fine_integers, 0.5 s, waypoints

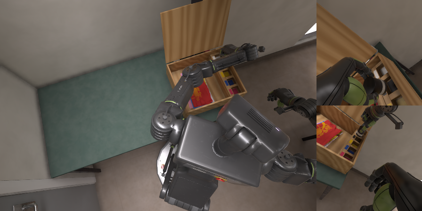R 391 -250 213, 0 0 -100, 86 51 0, 38, tips 8 6 124, 21 62 125, 4 57 125, -12 58 122, -28 59 109. L 598 27 166, -12 13 -98, -78 -63 1, 34, tips 15 -21 124, 24 -70 126, 6 -70 125, -10 -43 56, -22 -41 51. Base. Camera -123 153 1194, 30 14 -95, 33 -94 -3
39142,-25028,21311,-15584,-27264,44,3787,831,645,12360,2086,6194,12525,415,5670,12510,-1235,5758,12167,-2808,5917,10948,59752,2674,16634,-27612,13223,2524,3417,1515,-2079,12439,2387,-6975,12560,600,-7018,12532,-1004,-4258,5568,-2171,-4139,5064,0,0,0

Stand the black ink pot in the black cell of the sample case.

39158,-24978,21309,-15587,-27275,52,3786,850,656,12364,2090,6206,12529,382,5652,12502,-1234,5788,12176,-2802,5923,10947,60444,2001,14704,-27961,12629,2530,1969,1595,-3494,12148,2268,-6078,12363,593,-6521,12365,-1055,-4238,5584,-2119,-4111,5094,3,-6,1
